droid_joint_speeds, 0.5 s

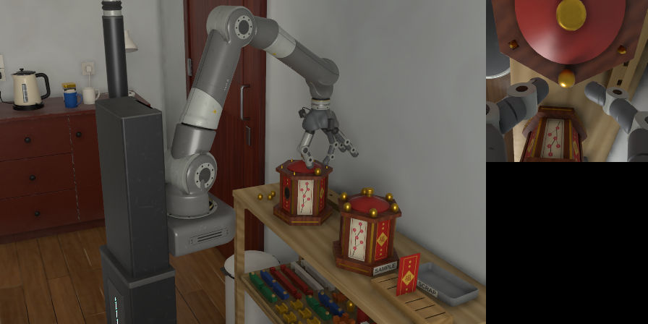R joints -15 18 -6 103 -17 69 -8, 566 89 220, 0 0 -100, 100 -4 0, 38, tips 0 -32 176, 30 124 157, 0 30 178, -30 124 157. Torso joints 746. Base. Camera -559 -1283 826, 49 81 -33, 85 -52 0

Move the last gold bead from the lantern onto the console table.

[0.00, 0.04, 0.01, 0.05, 0.04, -0.12, 0.04, 0.88, 0.000, 0.014, 0.000, 0.000, 0.000, 0.000, 0.000, -0.011, 0.000, 0.000, 0.000, 0.000, 0.000, 0.000, 0.000, 0.000]
